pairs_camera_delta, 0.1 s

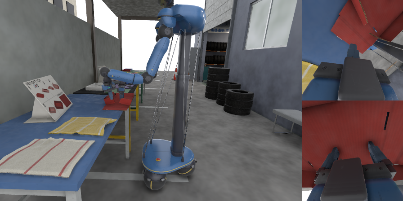R -296 -14 1630, -3 97 26, -3 -26 96, 94. L -325 -23 1312, 8 84 53, 85 -34 41, 0. Base. Camera 1232, 3 -97 -26

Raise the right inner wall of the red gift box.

R: position x=+1 y=+13 z=+4 rotation rx=+0.4 ry=-0.4 rz=-0.4 grip=+1 | L: position x=+15 y=+10 z=-12 rotation rx=+3.4 ry=-6.8 rz=-5.2 grip=+1 | base forward=+0 left=+0 turn_left=+0.0
